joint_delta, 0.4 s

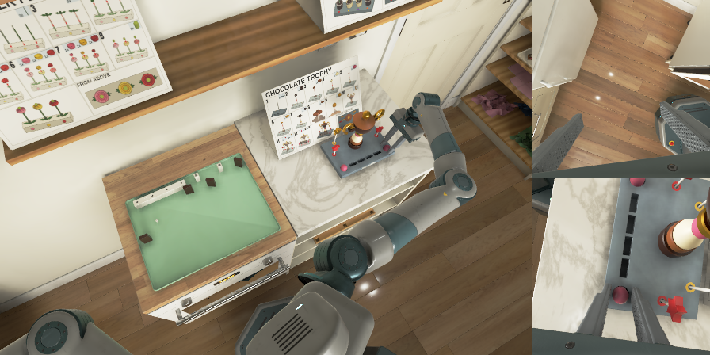R joints 107 123 -103 68 -86 91 68, 90 -863 911, 16 18 -97, 85 -53 4, 34. L joints 99 -6 90 91 81 91 95, 560 554 1072, 0 0 -100, 0 -100 0, 128. Torso joints 733. Base. Camera 119 8 2063, 25 -38 -89, -85 -52 -2

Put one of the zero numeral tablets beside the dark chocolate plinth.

R480511558547497539537500 B500500500
